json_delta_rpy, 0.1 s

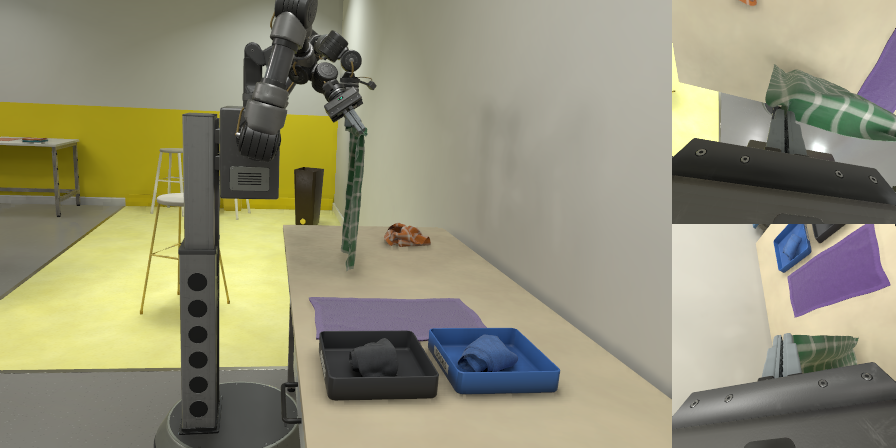R 374 -175 1309, 49 -53 -69, -82 0 -57, 2. L 380 94 1312, 0 0 -100, 0 -100 0, 2. Base. Camera 56 -1819 1385, 15 96 -22, 99 -14 5

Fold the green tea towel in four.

{"right": {"grip": 0.00}, "left": {"grip": 0.00}}
